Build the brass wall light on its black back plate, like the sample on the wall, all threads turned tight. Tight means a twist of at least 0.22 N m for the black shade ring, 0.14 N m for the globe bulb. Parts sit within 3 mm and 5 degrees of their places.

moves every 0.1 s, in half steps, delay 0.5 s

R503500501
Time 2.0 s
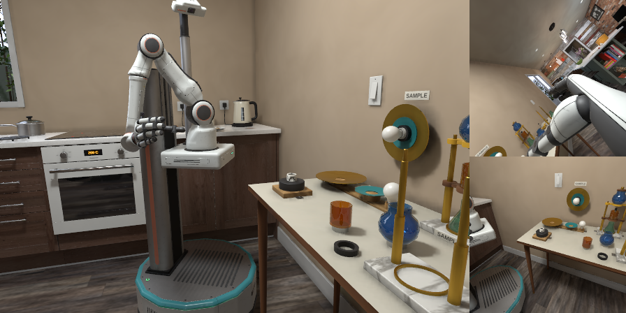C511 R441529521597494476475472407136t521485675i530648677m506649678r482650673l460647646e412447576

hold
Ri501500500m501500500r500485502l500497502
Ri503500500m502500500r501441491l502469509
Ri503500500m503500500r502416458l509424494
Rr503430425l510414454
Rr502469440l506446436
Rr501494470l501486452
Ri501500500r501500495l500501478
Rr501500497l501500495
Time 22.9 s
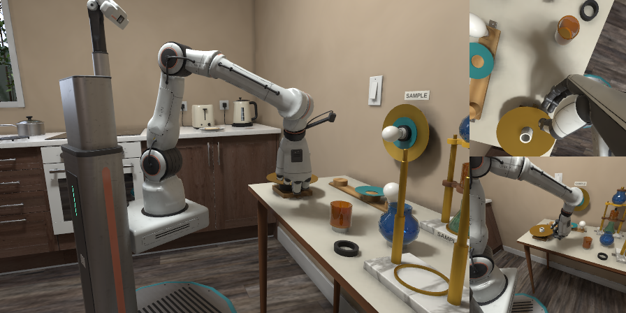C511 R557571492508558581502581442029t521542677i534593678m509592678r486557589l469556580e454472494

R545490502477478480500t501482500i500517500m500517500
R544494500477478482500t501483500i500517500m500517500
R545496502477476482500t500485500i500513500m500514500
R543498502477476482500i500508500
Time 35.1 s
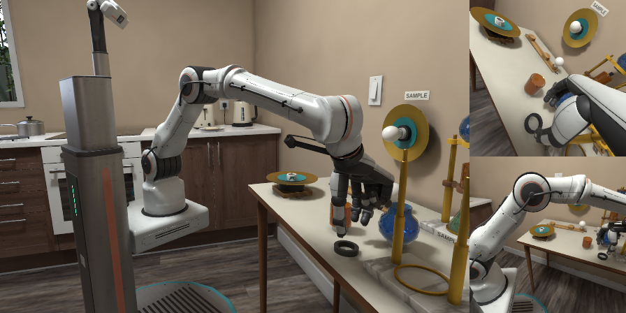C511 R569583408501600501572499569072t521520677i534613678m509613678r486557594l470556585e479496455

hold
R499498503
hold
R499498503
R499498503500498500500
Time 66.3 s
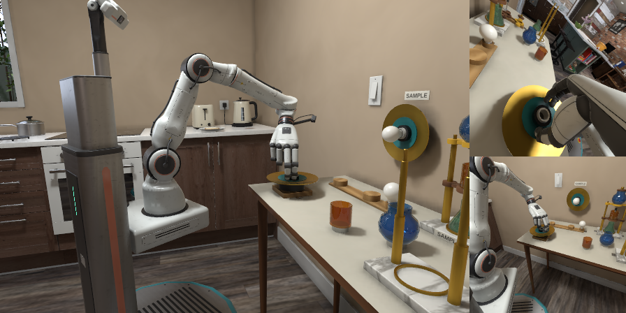C511 R556578522499600499502499400065t522524676i533611678m509609678r486557593l470555584e461474514

R498496501501438497500t499494500r500500501l500499501
R498498501502446499500l500499501
R499500498501448497500t499496500
R499500498503454497500
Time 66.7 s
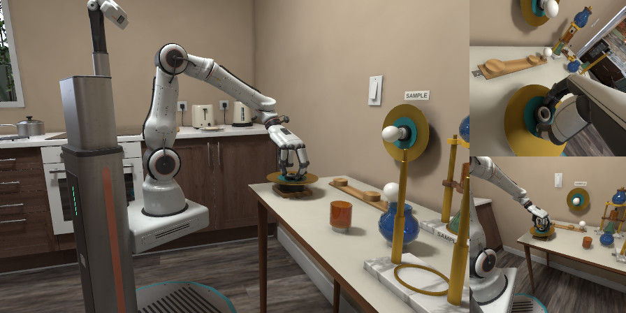C511 R556578522499600499573500432058t522528676i533608678m509607677r486557592l470556582e441469503

R497500499502462499500t499498501i501501500
R499500498502468499500
R500500500501468497500
R500502500501470497500t500499500
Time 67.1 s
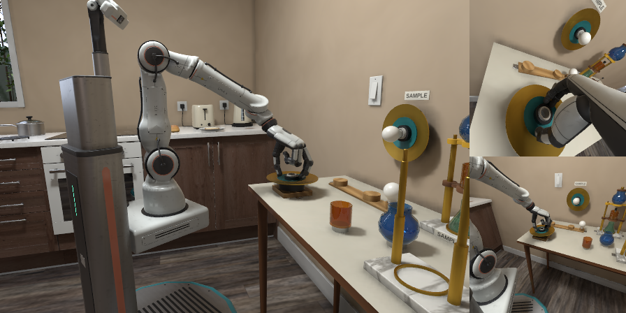C511 R556578522499600499596501473066t521522676i533609678m509609678r486557593l470555584e432469500

R498502501502470499500
R497502499502470499500t500501500
R500502500502468499500
R500502500502466499500
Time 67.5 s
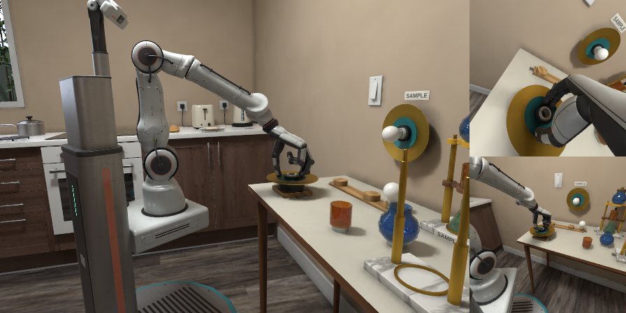C511 R556577522500600499600500502067t521521677i534609678m509609678r486557593l470555584e430469500

R500500500502464499500i499500500
R500500500502464499500
R500500500502464499500t499499500
R500500500502464499500
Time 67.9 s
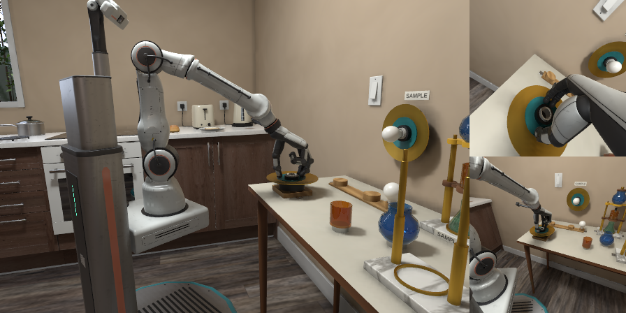C511 R555577522500600499597500525066t522523677i534610678m509609678r486557593l470555584e432469501

R500500500503460501500
R500500500503448501500i501500500
R500500500503438501500
R500500500503432501500
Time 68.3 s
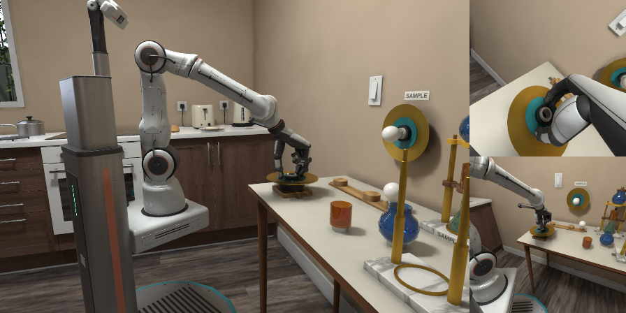C511 R556578522500600499587500550065t522523677i533610678m509609678r486557593l470555584e436469501

R501500497501420502500
R499498498501406502500t500501500
R499500498501408504500
R500500500501416504500t500502500i500499500m500498500
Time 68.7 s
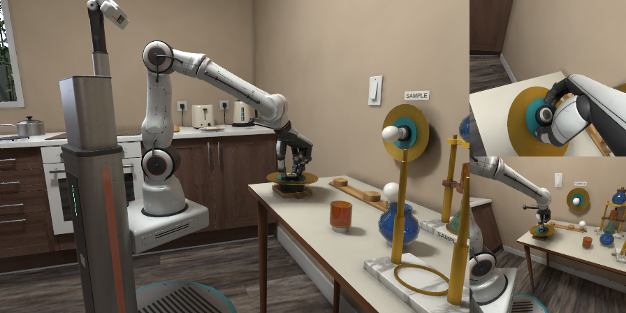C511 R556578523501600499564500577065t521523677i534610678m509609678r486557593l470555584e446470500

R500502500499434504500t500507500i500493500m500493500
R500502500499454504500t500512500i500488500m500488500
R499504498499474504500t500511500i500489500m500490500
R498504501499486503500t500503499i499502500m500501500l501500499
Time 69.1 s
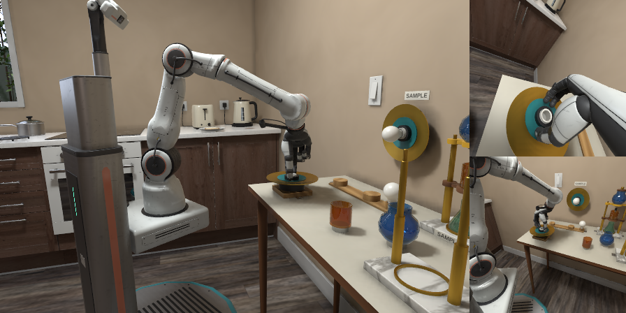C511 R556577522502600500505500600065t521523677i534610678m509609678r486557593l470555584e465475498

R497504503499494503500t500511497i499501499m500499498r499501496l501501497
Rt501521495i499496498m500495497r500500496l501501496
Rt501523495i499492498m500492497r500500496
R497500503t501525494i499491498m500489497r500500496l501501496
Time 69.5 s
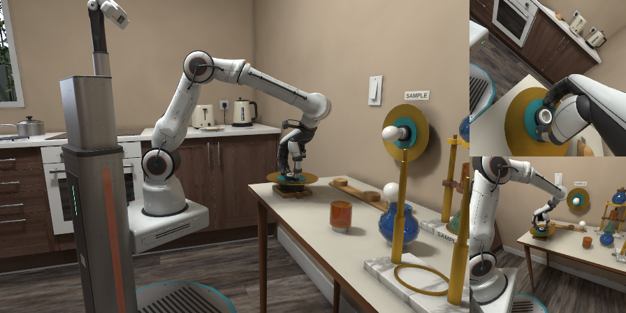C511 R556578522501600501461500592050t522529677i534601678m509601678r486557593l470555584e476479499

Ri499492499r500500496
R497500503501522502500t501524495r500501496l500501497
R497502503501548502500r500501496l500501497
R497502503500576500500r499501496l500501497
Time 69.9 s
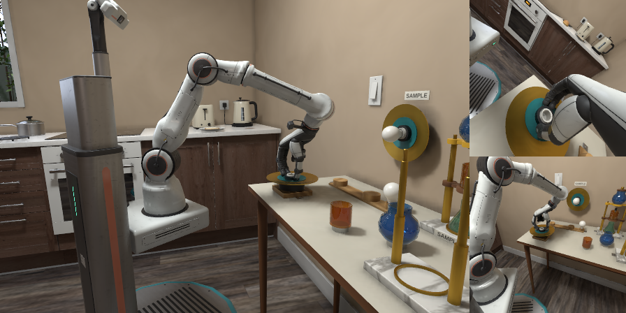C511 R556578522500600500457500590048t522531676i533600677m509601677r486557590l470556581e477480499

R497502503499594498500r499501496l500501497
R497502503501602497500
R498504501501600497500m499489497r500502498l500501498
R498504501501588497500
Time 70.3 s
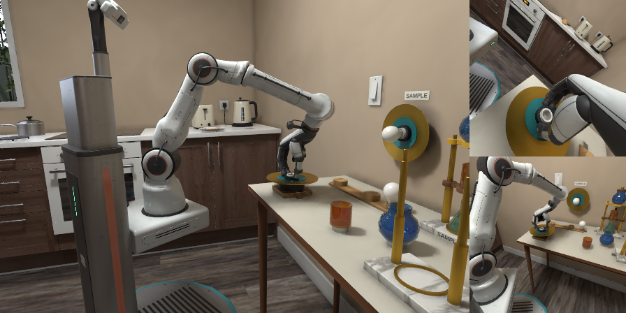C511 R556578522499600500468500595047t522531676i533599677m509601677r486558585l470557577e474478498

R498504501499572498500
R497504499499562498500i499491498r499502499
R497504499499556498500
R497504499499548498500
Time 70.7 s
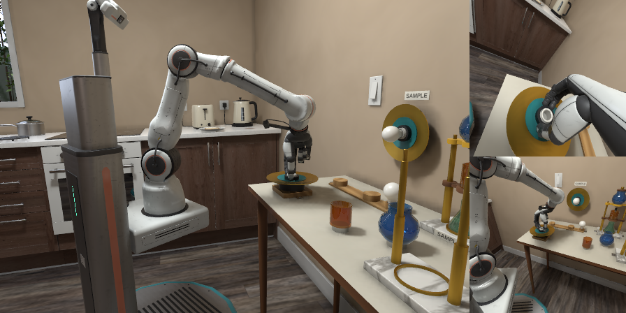C511 R556579522499600500534500594047t522532676i533599677m509601677r486559581l469559574e453471499

R499504496497538499500
R499504496497534499500
R497506497497532499500
R497506497498532501500
